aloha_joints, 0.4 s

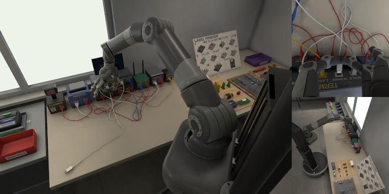R joints 40 59 22 67 -29 64 -92, 701 -287 100, 10 13 -99, 60 79 16, 0, tips 0 -13 158, 30 95 176, 0 7 160, -30 106 172. Torso joints 797. Base. Camera 54 461 816, 35 -69 -63, -90 -44 -2
[0.698, 1.027, 0.388, 1.177, -0.508, 1.116, -1.601, 0.00, 0.000, -0.013, 0.158, 0.030, 0.095, 0.176, 0.000, 0.007, 0.160, -0.030, 0.106, 0.172, 0.797, 0.000, 0.000, 0.000]

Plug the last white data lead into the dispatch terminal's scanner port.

[0.690, 1.047, 0.383, 1.139, -0.511, 1.135, -1.604, 0.00, 0.000, -0.008, 0.155, 0.030, 0.094, 0.176, 0.000, -0.002, 0.155, -0.030, 0.108, 0.171, 0.797, 0.000, 0.000, 0.000]
